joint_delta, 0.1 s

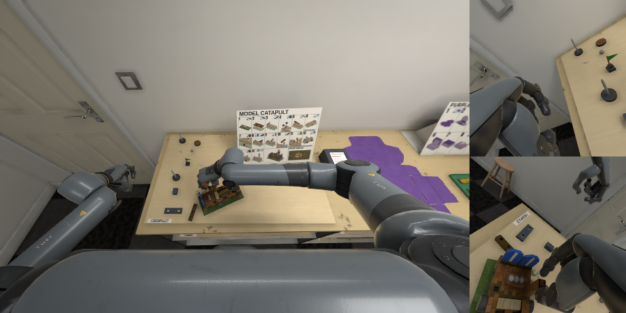R joints 47 30 -82 101 57 -39 -11, 406 115 117, 1 3 -100, -1 100 3, 7, tips 17 29 124, 25 63 125, 6 44 75, -13 40 67. L joints -37 57 -1 127 19 -50 49, 394 421 183, 0 0 -100, -96 -26 0, 10, tips 17 -28 108, 26 -65 109, 6 -44 75, -13 -40 66. Torso joints 870. Base. Head 0 56. Camera 121 0 773, 56 0 -83, 0 -100 0

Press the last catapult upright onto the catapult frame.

R510534528544506474534503t500498500i500502500m500500500r500500499 L500500500501499499500501t500501500i500500500m500500499r500500500 B500500500
